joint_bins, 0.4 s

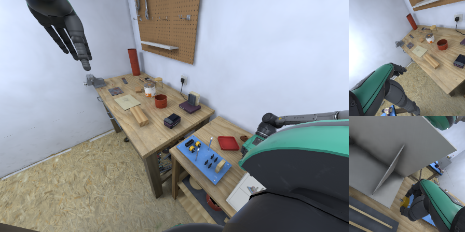R joints 51 104 -95 90 -43 75 44, 155 -511 99, -5 5 -100, -17 98 6, 14, tips 15 27 124, 15 67 125, 6 45 63, -10 42 56, -22 41 51. L joints 101 12 -57 82 58 -110 57, 498 -7 544, 0 0 -100, -100 0 0, 96, tips 15 12 123, 21 -106 124, 4 -106 125, -13 -107 122, -28 -104 102. Torso joints 403. Base. Head -30 38. Camera 80 -44 624, 67 -39 -62, -50 -87 0

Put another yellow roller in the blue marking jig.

133 94 156 127 122 135 178 0 128 128 128 128 128 128 128 128 128 128 128 128 128 128 128 128 128 128 127 128 128 128 255 128 128 128 128 128 128 128 128 128 128 128 128 128 128 128 128 128 128 128 128 128
